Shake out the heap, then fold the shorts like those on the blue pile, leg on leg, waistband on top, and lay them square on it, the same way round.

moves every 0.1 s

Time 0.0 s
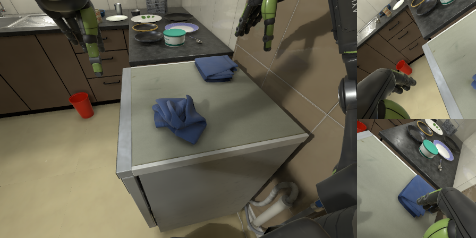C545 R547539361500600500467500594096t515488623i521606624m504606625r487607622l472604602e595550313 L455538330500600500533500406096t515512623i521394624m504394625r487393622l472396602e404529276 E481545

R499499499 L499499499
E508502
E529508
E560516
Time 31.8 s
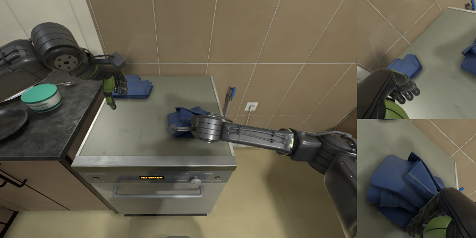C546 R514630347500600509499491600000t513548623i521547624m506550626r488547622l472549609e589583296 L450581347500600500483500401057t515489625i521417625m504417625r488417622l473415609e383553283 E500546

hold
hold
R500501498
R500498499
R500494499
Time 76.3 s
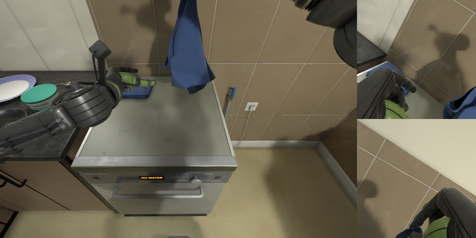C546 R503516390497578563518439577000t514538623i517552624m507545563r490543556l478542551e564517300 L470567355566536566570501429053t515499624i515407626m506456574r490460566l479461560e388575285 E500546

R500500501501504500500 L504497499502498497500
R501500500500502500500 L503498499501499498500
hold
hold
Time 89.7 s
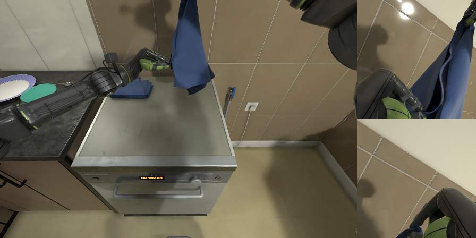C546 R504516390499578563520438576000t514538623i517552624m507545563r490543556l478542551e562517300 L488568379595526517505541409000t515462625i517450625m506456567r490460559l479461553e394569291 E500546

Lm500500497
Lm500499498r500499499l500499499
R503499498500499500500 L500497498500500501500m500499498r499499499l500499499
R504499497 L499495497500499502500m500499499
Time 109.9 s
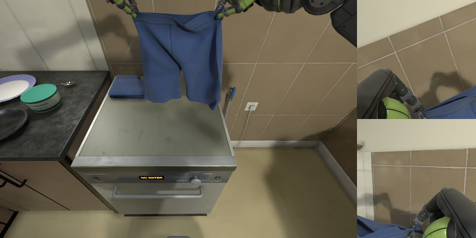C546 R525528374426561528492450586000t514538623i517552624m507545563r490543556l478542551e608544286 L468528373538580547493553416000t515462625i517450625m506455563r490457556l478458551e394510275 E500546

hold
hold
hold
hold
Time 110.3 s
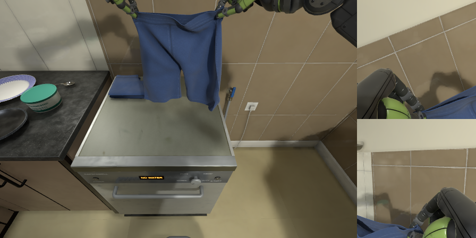C546 R525528374426561528492450586000t514538623i517552624m507545563r490543556l478542551e608544286 L468528373538580547493553416000t515462625i517450625m506455563r490457556l478458551e394510275 E500546

R500499501 L500499501
R500500505501499500500 L500500505
R500502509501498499500 L500502509
R501503512502497499500e493502507 L500503512501501500500
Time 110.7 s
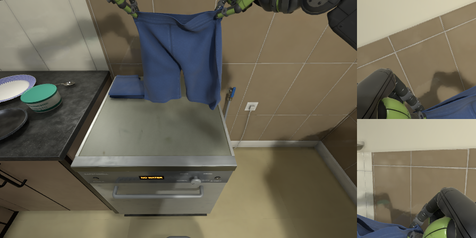C546 R525528376426561528490449586000t514538623i517552624m507545563r490543556l478542551e607545288 L468528375538580547493553416000t515462625i517450625m506455563r490457556l478458551e395511277 E500546

R500504515502496499500 L500504515
R501504518502496499500 L500504518502501500500
R501504522503496499500 L500505522502502500500
R501505525503495498500 L500505525502502500500e513506516
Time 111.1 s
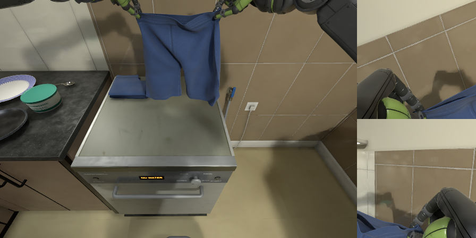C546 R526531384425562525484447583000t514538623i517552624m507545563r490543556l478542551e601547293 L468531384539579548491555417000t515462625i517450625m506455563r490457556l478458551e398513282 E500546

R501505527503494498500 L500506526502501500500
R501505527503494499500 L500506525503501501500
R501506526504495499500 L500506525503502500500
R501505525504495498500 L500505525502502500500
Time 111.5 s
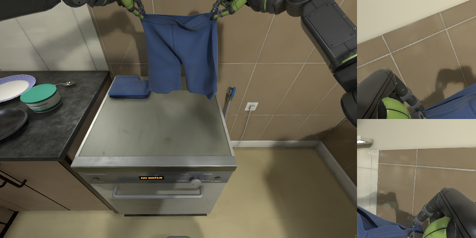C546 R526534396425562521476444579000t514538623i517552624m507545563r490543556l478542551e588550301 L469534395540578549488557419000t515462625i517450625m506455563r490457556l478458551e404517288 E500546

R501504522503496498500 L500505522502501500500
R501502518503497499500 L500503518502501500500
R501502512502498499500 L500502514
R500502505501499499500 L500501508
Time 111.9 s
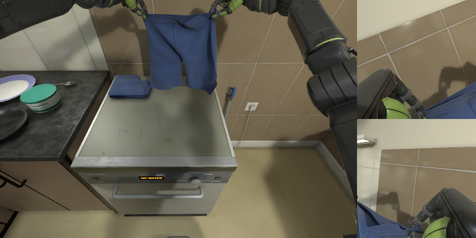C546 R527536405425563519471442576000t514538623i517552624m507545563r490543556l478542551e571544307 L469536404541577549487558420000t515462625i517450625m506455563r490457556l478458551e409524295 E500546

R500500499 L500500501501500500500
hold
hold
hold
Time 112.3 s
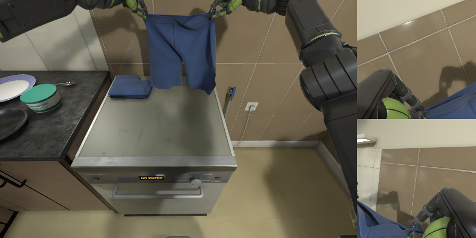C546 R526536406425563519470442576000t514538623i517552624m507545563r490543556l478542551e568542307 L469536405541577550486559420000t515462625i517450625m506455563r490457556l478458551e409525295 E500546

L500499499
hold
hold
hold
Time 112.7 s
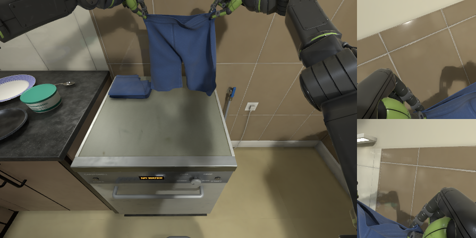C546 R526536406425563519470442576000t514538623i517552624m507545563r490543556l478542551e568542307 L469537405541577550487559420000t515462625i517450625m506455563r490457556l478458551e409525296 E500546

hold
hold
hold
hold
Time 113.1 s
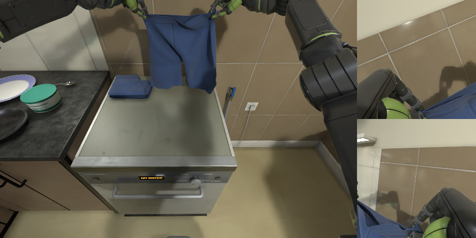C546 R527536406425563519470442576000t514538623i517552624m507545563r490543556l478542551e568542307 L469536405541577550487559420000t515462625i517450625m506455563r490457556l478458551e409525296 E500546

hold
hold
hold
hold
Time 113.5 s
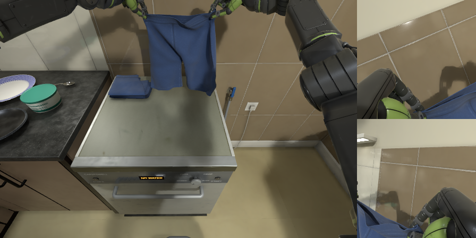C546 R527536406425563519470442576000t514538623i517552624m507545563r490543556l478542551e568542307 L469536405541577550487559420000t515462625i517450625m506455563r490457556l478458551e409525296 E500546

hold
hold
hold
hold
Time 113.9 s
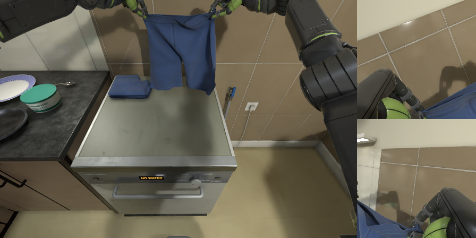C546 R527536406425563519470442576000t514538623i517552624m507545563r490543556l478542551e568542307 L469536405541577550487559420000t515462625i517450625m506455563r490457556l478458551e409525296 E500546

hold
hold
hold
hold
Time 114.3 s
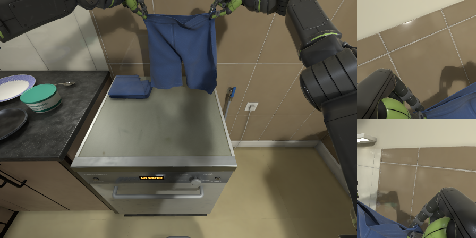C546 R527536406425563519470442576000t514538623i517552624m507545563r490543556l478542551e568542307 L469536405541577550487559420000t515462625i517450625m506455563r490457556l478458551e409525296 E500546

hold
hold
hold
hold
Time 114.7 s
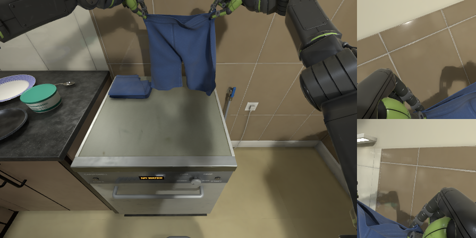C546 R527536406425563519470442576000t514538623i517552624m507545563r490543556l478542551e568542307 L469536405541577550487559420000t515462625i517450625m506455563r490457556l478458551e409525296 E500546

hold
hold
hold
hold
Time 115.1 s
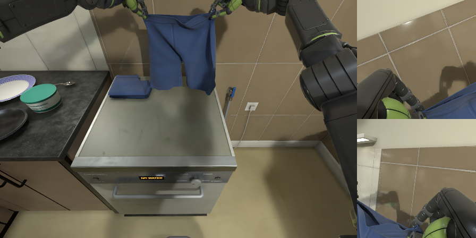C546 R527536406425563519470442576000t514538623i517552624m507545563r490543556l478542551e568542307 L469536405541577550487559420000t515462625i517450625m506455563r490457556l478458551e409525296 E500546

hold
hold
hold
hold
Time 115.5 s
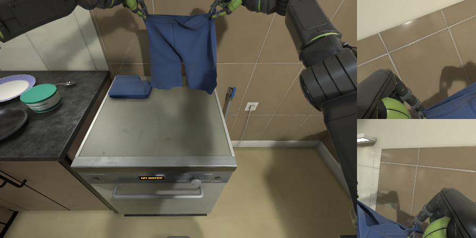C546 R527536406425563519470442576000t514538623i517552624m507545563r490543556l478542551e568542307 L469536405541577550487559420000t515462625i517450625m506455563r490457556l478458551e409525296 E500546

hold
hold
hold
hold
